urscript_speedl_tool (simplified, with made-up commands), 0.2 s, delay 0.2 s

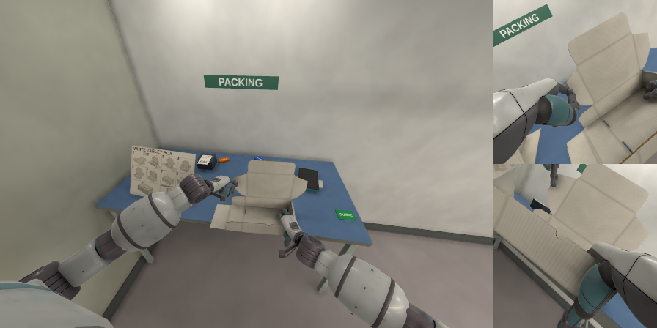R 189 759 492, -4 92 39, -11 -39 91, 119, tips 21 -14 151, 30 130 153, 6 131 154. L -92 593 558, 17 97 17, -26 21 -94, 0, tips 44 -96 117, 40 -136 149, 8 -50 80. Base. Head 17 36. Camera 1550, 0 58 81, 100 0 0

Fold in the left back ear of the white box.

right: speedl(in_tool([0.000, 0.000, 0.000, 0.00, 0.00, 0.00]), a=5)
right: rq_move(21)
right: set_thumb([0.000, 0.000, 0.000])
right: set_index([0.000, 0.000, 0.000])
right: set_middle([0.000, 0.000, 0.000])
left: speedl(in_tool([-0.111, 0.014, 0.088, -0.26, 0.27, 0.16]), a=5)
left: rq_move(255)
left: set_thumb([0.000, 0.000, 0.000])
left: set_index([0.000, 0.000, 0.000])
left: set_middle([0.000, 0.000, 0.000])
set_base([0.000, 0.000, 0.00])
set_head([0.00, 0.00])
